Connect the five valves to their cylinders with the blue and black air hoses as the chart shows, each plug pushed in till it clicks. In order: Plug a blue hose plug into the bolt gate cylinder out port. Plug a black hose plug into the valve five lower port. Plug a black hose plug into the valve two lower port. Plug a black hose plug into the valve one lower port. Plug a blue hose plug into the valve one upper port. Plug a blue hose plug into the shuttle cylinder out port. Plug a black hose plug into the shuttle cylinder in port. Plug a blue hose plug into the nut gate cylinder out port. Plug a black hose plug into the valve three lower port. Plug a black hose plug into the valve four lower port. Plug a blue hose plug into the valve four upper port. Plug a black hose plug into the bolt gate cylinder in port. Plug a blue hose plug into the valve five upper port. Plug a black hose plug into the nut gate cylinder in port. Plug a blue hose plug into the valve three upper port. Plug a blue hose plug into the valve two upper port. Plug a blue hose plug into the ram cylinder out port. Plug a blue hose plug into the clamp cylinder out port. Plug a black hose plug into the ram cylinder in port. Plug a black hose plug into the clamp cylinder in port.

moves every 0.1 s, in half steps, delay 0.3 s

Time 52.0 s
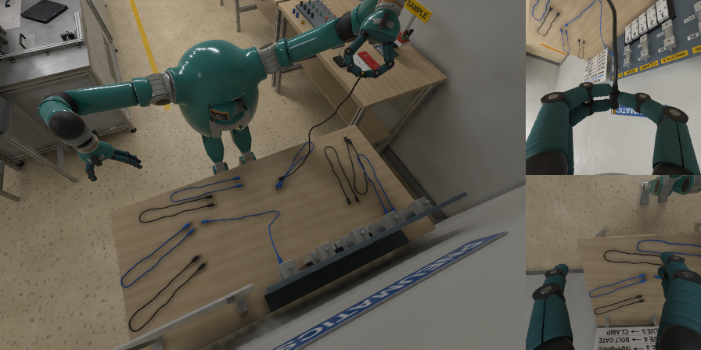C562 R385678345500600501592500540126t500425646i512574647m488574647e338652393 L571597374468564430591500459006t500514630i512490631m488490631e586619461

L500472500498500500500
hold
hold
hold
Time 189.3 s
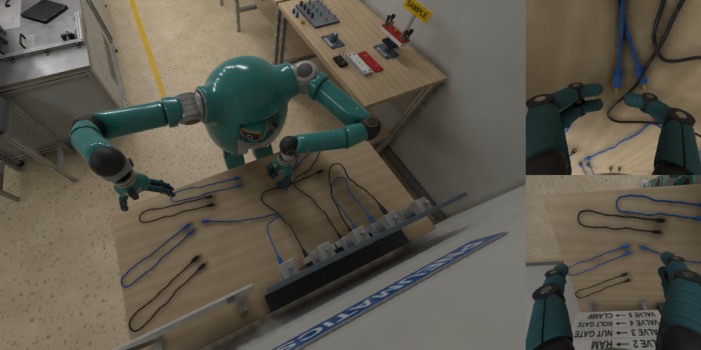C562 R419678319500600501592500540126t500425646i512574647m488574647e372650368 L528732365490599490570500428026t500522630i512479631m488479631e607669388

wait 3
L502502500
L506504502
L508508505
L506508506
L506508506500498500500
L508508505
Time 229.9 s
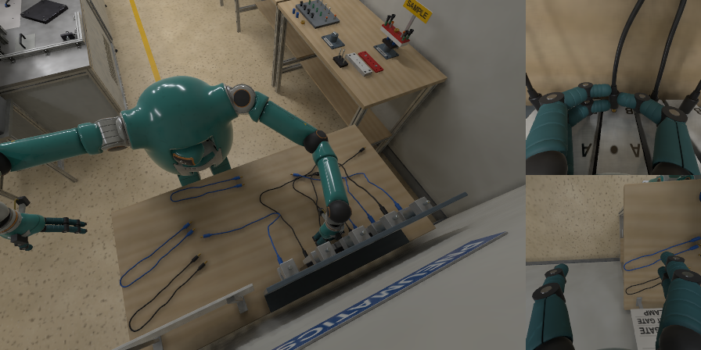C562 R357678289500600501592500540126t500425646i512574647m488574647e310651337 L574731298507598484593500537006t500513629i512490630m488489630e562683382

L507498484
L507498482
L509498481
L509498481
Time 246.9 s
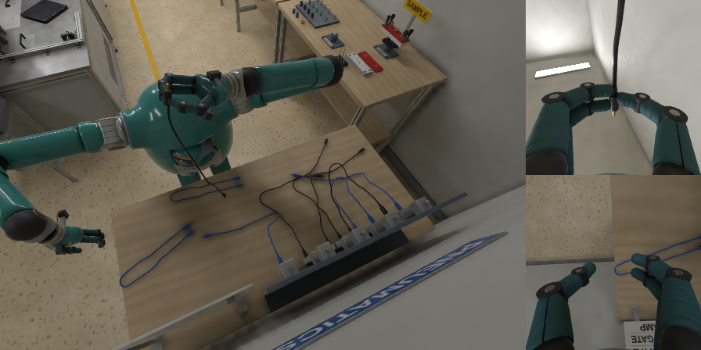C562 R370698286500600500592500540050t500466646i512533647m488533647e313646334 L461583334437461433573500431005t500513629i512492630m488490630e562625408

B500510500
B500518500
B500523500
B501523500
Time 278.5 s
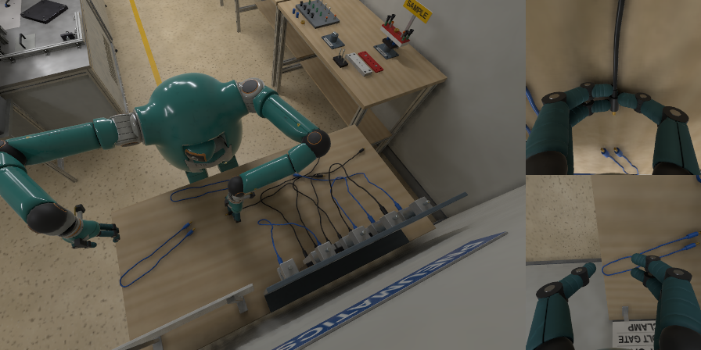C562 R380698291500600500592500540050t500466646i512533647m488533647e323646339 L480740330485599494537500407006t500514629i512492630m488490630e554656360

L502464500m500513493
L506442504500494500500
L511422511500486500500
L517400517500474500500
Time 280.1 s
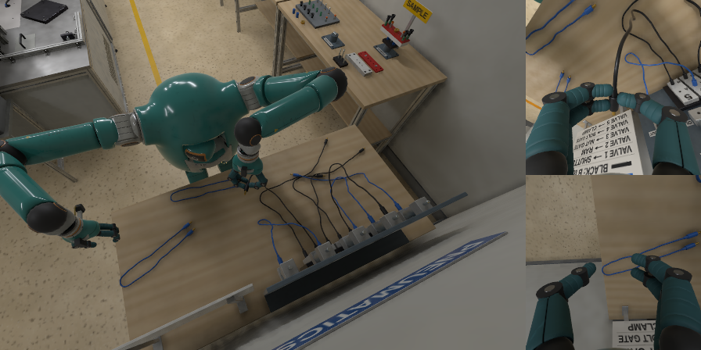C562 R380698291500600500592500540050t500466646i512533647m488533647e323647338 L500668325497599484599501485005t500513629i512492630m488489631e558617385

L549510387498452498500e458512441
L545528395500460498500e460522441
L540530406498468498500e462526443
L533532420498482498500e467530452
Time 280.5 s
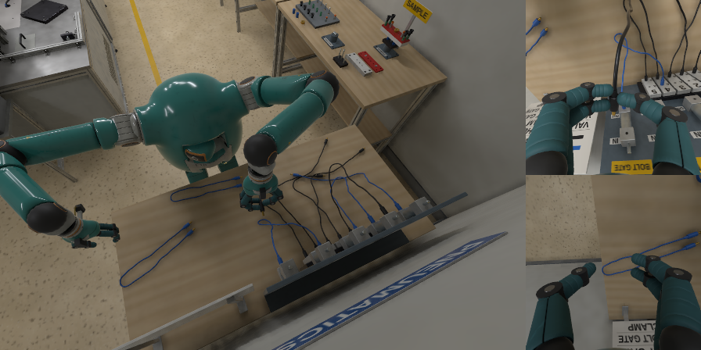C562 R380698291500600500592500540050t500466646i512533647m488533647e323646339 L510662306503599484598500520005t500513629i512492630m488489631e551615378

L528530434498492498500e473526460
L521524449
L516518463
L509510481
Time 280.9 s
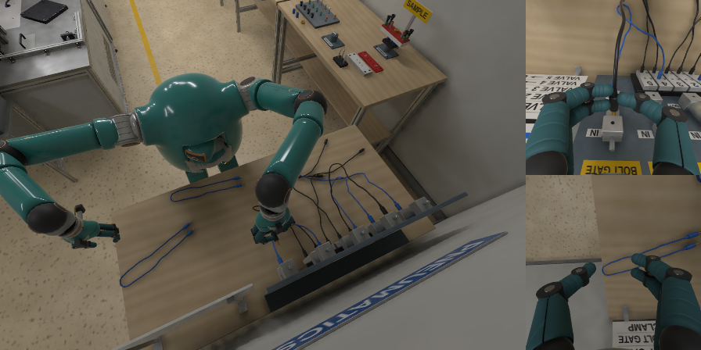C562 R380698291500600500592500540050t500466646i512533647m488533647e323646339 L518668287506599486592500539005t500513629i512492630m488489631e543621366

hold
L500500500498500500500
L500500500
hold
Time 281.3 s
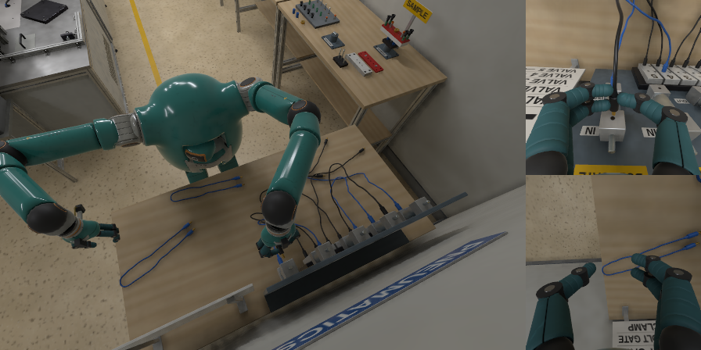C562 R380698291500600500592500540050t500466646i512533647m488533647e323647338 L521671281507599485592500540005t500513629i512492630m488489631e539625360

hold
hold
hold
hold
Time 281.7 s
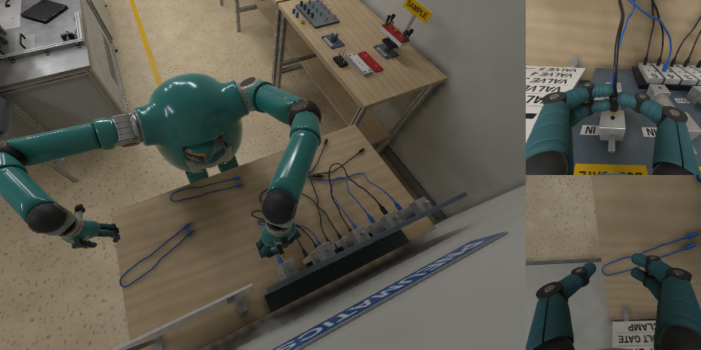C562 R380698291500600500592500540050t500466646i512533647m488533647e323647338 L521671281507599485592500540005t500513629i512492630m488489631e539625361

L500500498
L500496496502502500500
L501494492504504502500
L503498490
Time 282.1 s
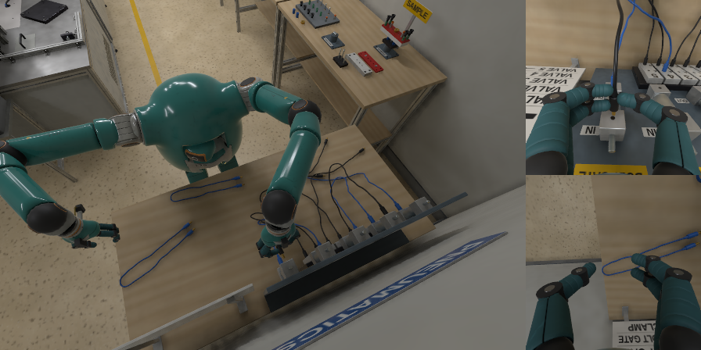C562 R380698291500600500592500540050t500466646i512533647m488533647e323647338 L521671281507599484592500540005t500513629i512492630m488489631e539625361

L505504490500502500500
L505504492
L504504494
L503502492
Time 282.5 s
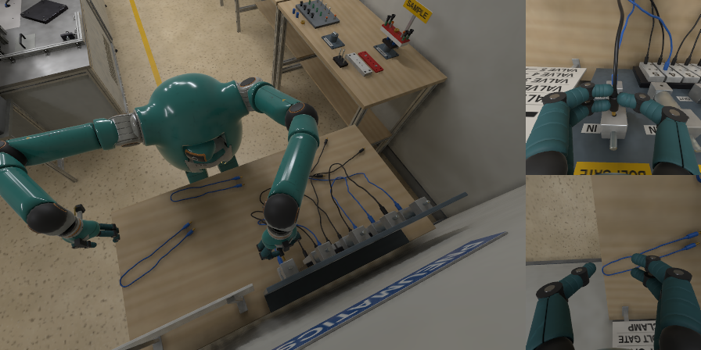C562 R380698291500600500592500540050t500466646i512533647m488533647e323647338 L522670279505599486592500538005t500513629i512492630m488489631e537626359

L503500490
L505500488
L505500486
L505500486
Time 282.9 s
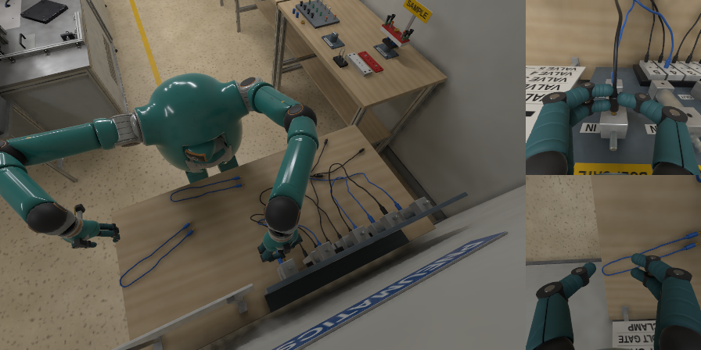C562 R380698291500600500592500540050t500466646i512533647m488533647e323647338 L522671278506599486593500538005t500513629i512492630m488490631e536627358

L507500486
L507502482
L509502481
L507500482
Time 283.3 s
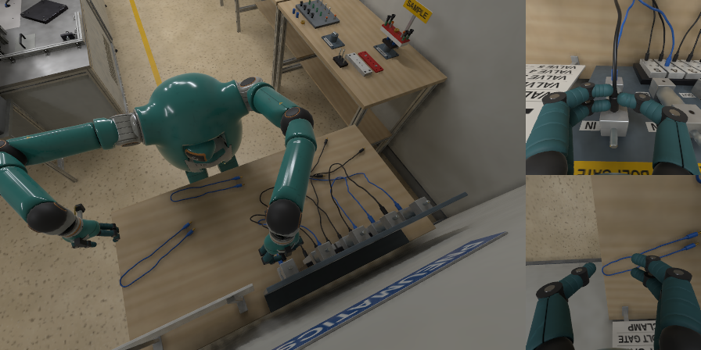C562 R380698291500600500592500540050t500466646i512533647m488533647e323647338 L523671276506599486593500538005t500513629i512492630m488490631e534628356

L509502479
L502502494500500500500
hold
hold
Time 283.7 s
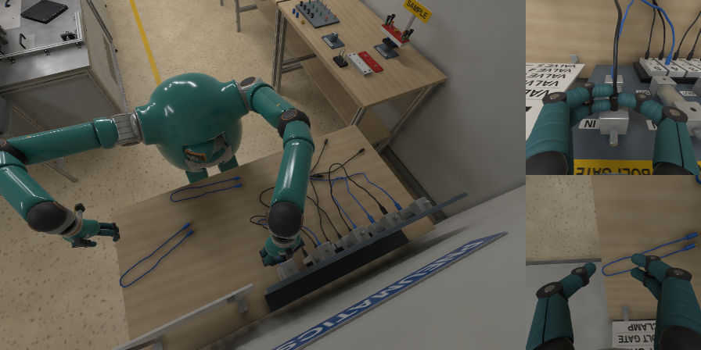C562 R380698291500600500592500540050t500466646i512533647m488533647e323647338 L524671275506599486593500538005t500513630i512492630m488490631e531629354

hold
hold
hold
hold
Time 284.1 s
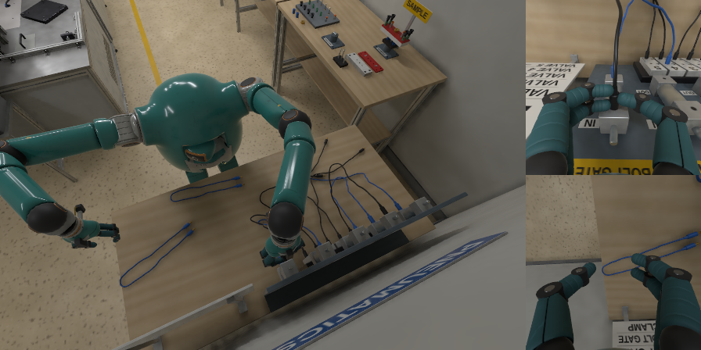C562 R380698291500600500592500540050t500466646i512533647m488533647e323647338 L524671275506599486593500538005t500513630i512492630m488490631e532629355

L498502500
L498502504
L498502504500500500500
hold
hold
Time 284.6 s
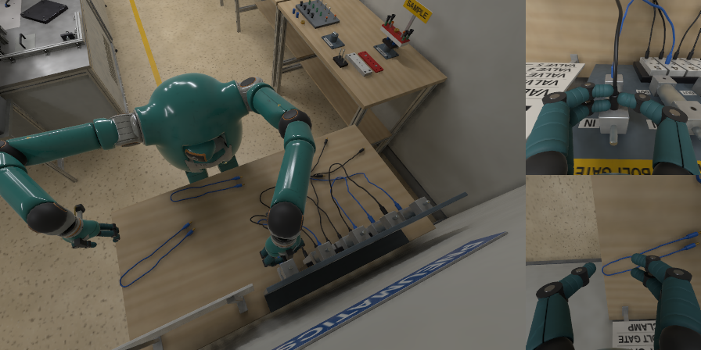C562 R380698291500600500592500540050t500466646i512533647m488533647e323647338 L524671275506599486593500538005t500513630i512492630m488490631e532629355

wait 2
Lt500485490i500511494
L498500502t500489493i500507496m500509495
Lt500499498i500497499m500499498
L498496504t500507500i500489501m500491500
L495476510t500509501i500488501m500489500
L487456515500498500500t500509501i500489501
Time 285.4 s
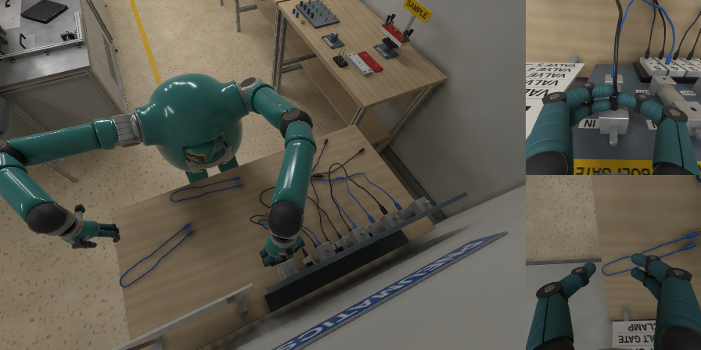C562 R380698291500600500592500540050t500466646i512533647m488533647e323647338 L524671275506599486592500538006t500514629i512491630m488489631e533628355

L462456528500488500500t500504500i500495500
L431470538500478500500m500499500
L405486546500466500500e489462515
Re500500500 L391500549500454500500e475464512
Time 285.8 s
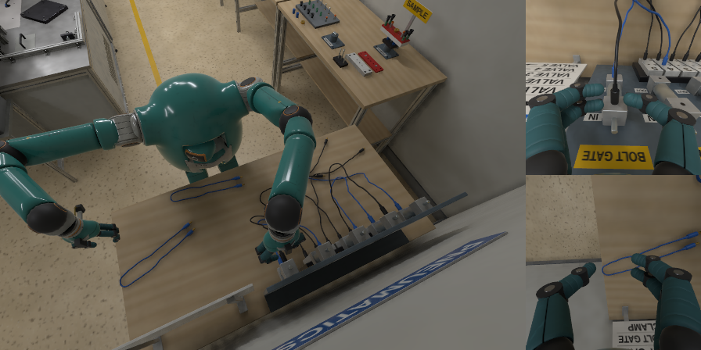C562 R380698291500600500592500540050t500466646i512533647m488533647e323647338 L521665277506599486592500540025t500522630i512480631m488479631e533626356

L387524549502446502500e470474506
L393554545502442502500
L399562543500438502500
L403572542500434502500
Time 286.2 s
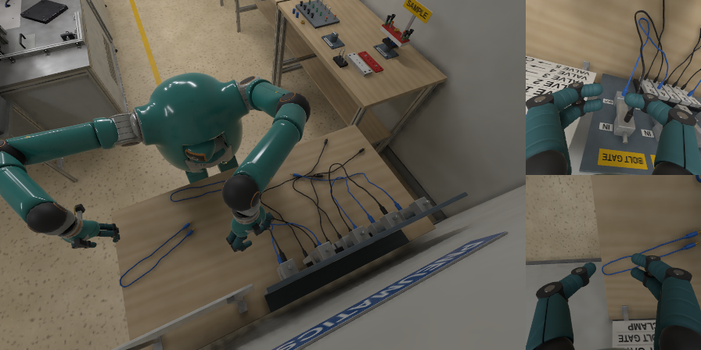C562 R380698291500600500592500540050t500466646i512533647m488533647e323646339 L501663287510599488577500563027t500523629i512479631m488479631e530618360

L405578542502432502500e443504478
L405580540502432502500e435506478
L407582538500432502500e439514478
L411586538500432502500e437518480
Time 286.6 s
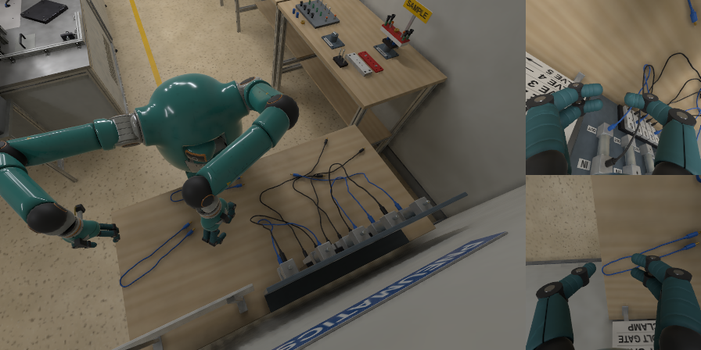C562 R380698291500600500592500540050t500466646i512533647m488533647e323647338 L479677297514599494541500591026t500523629i512479631m488479631e522617357

L415590537500434502500
L415590537500436502500
L418590535500440502500
L422586533500444502500
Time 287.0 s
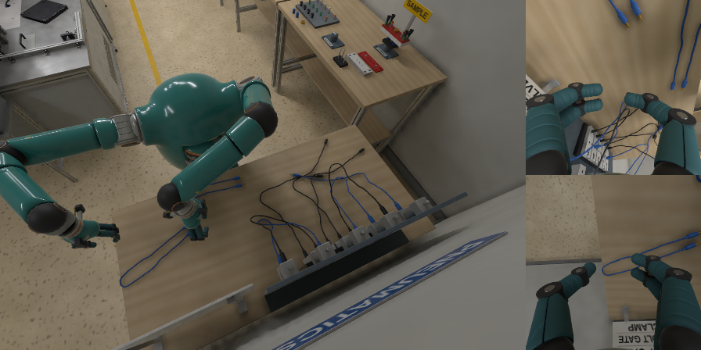C562 R380698291500600500592500540050t500466646i512533647m488533647e323646339 L460696305515599501492500600026t500523629i512479631m488479631e508620353

L428582531500454502500e437536490
L438574526500462500500
L453566521500472500500
L467560514498480502500
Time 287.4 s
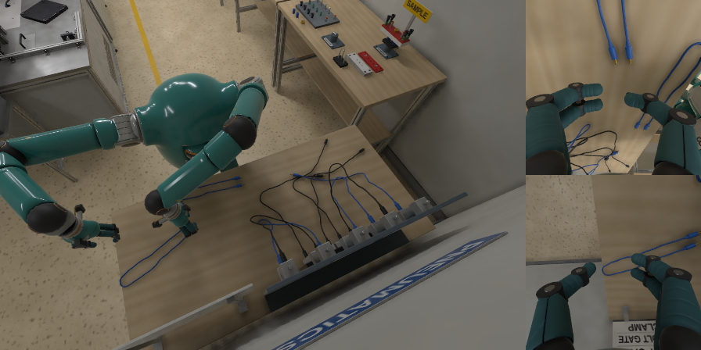C562 R380698291500600500592500540050t500466646i512533647m488533647e323647338 L440717313512599508448500585026t500523629i512479631m488479631e490630348

L484550507
L492538503
L498522500500500500500
hold
